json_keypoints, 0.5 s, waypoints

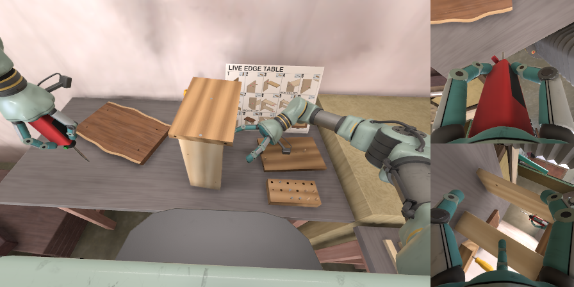R 465 -82 1009, -46 79 -41, -3 45 89, 135, tips 0 -76 147, 65 38 147, -65 38 147. L 388 428 1160, 0 -1 -100, -1 -100 1, 39, tips 0 25 145, 21 -16 146, -30 -10 145. Base. Head 2 53. Camera 101 5 1525, 60 2 -80, 4 -100 0
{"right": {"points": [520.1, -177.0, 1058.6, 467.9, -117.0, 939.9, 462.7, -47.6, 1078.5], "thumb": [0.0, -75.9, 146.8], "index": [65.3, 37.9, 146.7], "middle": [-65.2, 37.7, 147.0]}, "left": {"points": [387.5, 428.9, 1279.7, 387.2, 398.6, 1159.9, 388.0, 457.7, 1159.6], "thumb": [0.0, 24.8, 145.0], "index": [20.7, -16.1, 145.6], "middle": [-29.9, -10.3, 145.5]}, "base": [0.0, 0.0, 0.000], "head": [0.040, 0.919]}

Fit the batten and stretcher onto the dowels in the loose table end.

{"right": {"points": [475.3, -168.5, 1028.7, 387.1, -82.3, 956.4, 487.7, -30.2, 1062.6], "thumb": [0.0, -76.3, 147.3], "index": [66.1, 38.0, 146.9], "middle": [-65.3, 37.9, 146.8]}, "left": {"points": [387.5, 428.8, 1280.7, 387.3, 405.7, 1160.9, 387.9, 450.2, 1160.6], "thumb": [-0.5, -6.3, 126.5], "index": [-18.9, 6.7, 114.1], "middle": [15.0, 12.5, 111.5]}, "base": [-0.1, -0.1, 0.000]}
